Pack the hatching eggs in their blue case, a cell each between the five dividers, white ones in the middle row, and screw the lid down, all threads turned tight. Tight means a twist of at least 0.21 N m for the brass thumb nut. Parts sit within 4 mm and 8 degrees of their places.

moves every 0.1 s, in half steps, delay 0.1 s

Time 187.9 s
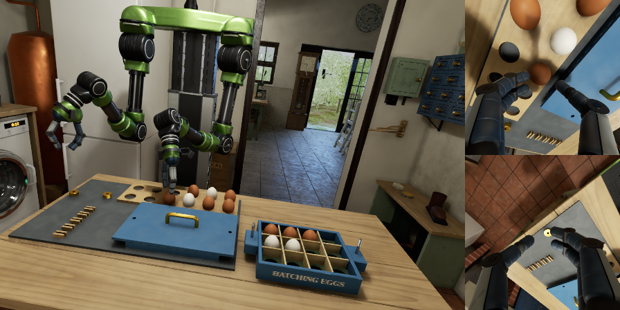C519 R362579466491599489564514576025t500478645i512520646m488520646e391583550 L457605456503600494540493409042t500530646i512471647m488471647e496583541

L502522502
hold
hold
hold
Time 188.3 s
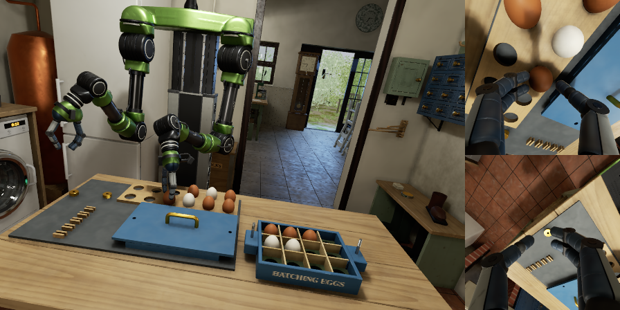C519 R362579466491599489564514576025t500478645i512520646m488520646e391583550 L457609456503600494540493409042t500530646i512471647m488471647e497583541

hold
L500500502t500495500i500506500m500505500
L500502502
Lt500495500i500506500m500505500
Lt500495500i500506500m500505500
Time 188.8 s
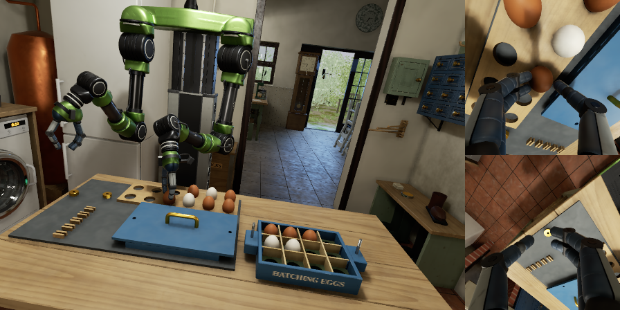C519 R362579466491599489564514576025t500478645i512520646m488520646e391583550 L457609456503600494540493409032t500525646i512477647m488476647e497583541

L502500500t500495500i500506500m500505500
Lt500499500i500501500m500505500
Lt500498499i500503499m500501499
Lt500494498i500505498m500503499
Lt500490497i500508497m500506498
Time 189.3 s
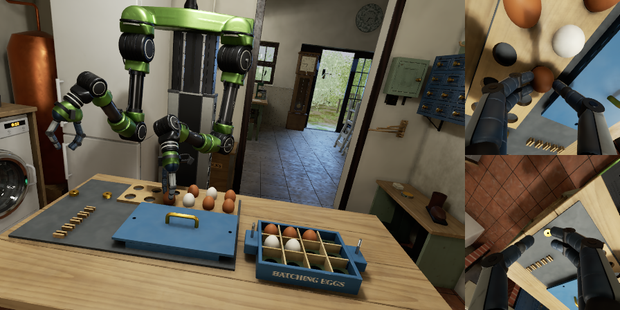C519 R362579466491599489564514576025t500478645i512520646m488520646e391583550 L457610456503600494540493409028t500524646i512478647m488478647e497583541

L502496502t500490497m500507498
L502474502i500508498
L502446502
L502414500
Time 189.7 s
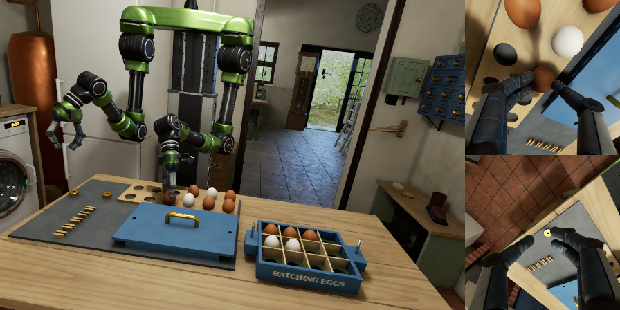C519 R362580466491599490564514576025t500478645i512520646m488520646e391583550 L457606456503600494540493409027t500522645i512479647m488478647e496583541

L507392497500498500500
L526386481500490500500
L550392461500482500500
L582416436500472498500
